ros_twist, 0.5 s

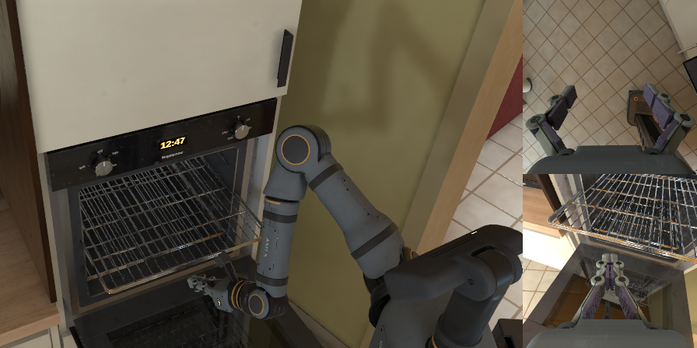R 441 -398 237, 65 -59 -48, -67 -74 0, 0. L 388 331 446, 41 15 -90, 8 -99 -13, 106. Camera 444 561 1357, -9 -77 -63, -99 2 12

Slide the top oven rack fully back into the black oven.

right_twist: {linear: {x: 0.032, y: -0.031, z: -0.015}, angular: {x: 0.00, y: 0.00, z: 0.02}}
right_gripper: {position: 0.001}
left_twist: {linear: {x: 0.000, y: 0.001, z: 0.000}, angular: {x: 0.00, y: 0.00, z: 0.00}}
left_gripper: {position: 0.106}
